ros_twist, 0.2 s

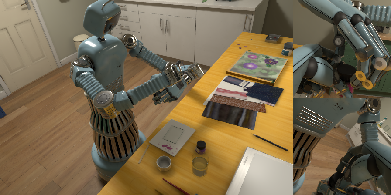R 438 -2 160, 0 0 -100, -83 56 -1, 45, tips 16 59 127, 25 120 127, 6 120 127, -11 121 122, -28 124 106. L 440 1 126, -73 -20 -65, -17 98 -10, 38, tips 16 -61 128, 26 -115 128, 7 -116 127, -9 -65 58, -22 -62 51. Camera 977 -716 819, -52 60 -61, 80 59 -10

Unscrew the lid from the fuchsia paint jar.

right_twist: {linear: {x: 0.002, y: 0.001, z: -0.003}, angular: {x: 0.00, y: 0.00, z: 0.00}}
right_gripper: {position: 0.034}
right_thumb: {thumb_x: -0.001, thumb_y: 0.029, thumb_z: -0.004}
right_index: {index_x: 0.001, index_y: -0.023, index_z: 0.000}
right_middle: {middle_x: 0.000, middle_y: -0.023, middle_z: 0.000}
right_ring: {ring_x: 0.000, ring_y: -0.024, ring_z: 0.000}
right_little: {little_x: 0.000, little_y: -0.027, little_z: -0.001}
left_twist: {linear: {x: 0.000, y: 0.000, z: 0.000}, angular: {x: 0.00, y: 0.00, z: 0.00}}
left_gripper: {position: 0.023}
left_thumb: {thumb_x: 0.000, thumb_y: 0.000, thumb_z: 0.000}
left_index: {index_x: 0.000, index_y: 0.000, index_z: 0.000}
left_middle: {middle_x: 0.000, middle_y: 0.000, middle_z: 0.000}
left_ring: {ring_x: 0.000, ring_y: 0.000, ring_z: 0.000}
left_little: {little_x: 0.000, little_y: 0.000, little_z: 0.000}
